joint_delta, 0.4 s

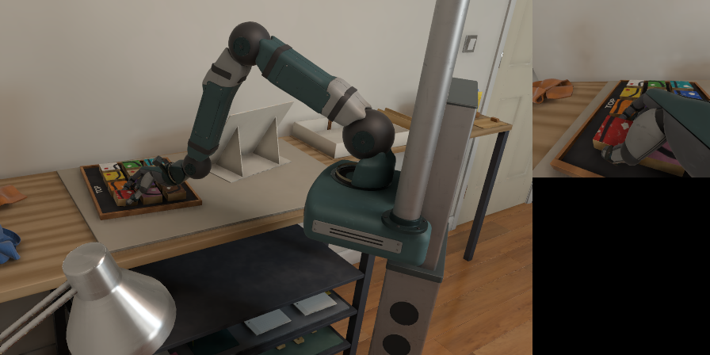R joints 2 56 109 -44 58, 688 18 41, 53 50 -68, 71 -70 5, 32, tips 15 15 124, 15 80 125, 7 44 63. Torso joints 660. Base. Camera -82 1109 708, 29 -86 -41, -93 -35 8

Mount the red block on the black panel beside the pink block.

R498506495498501485t500503500i500497500m500500500 B500500500
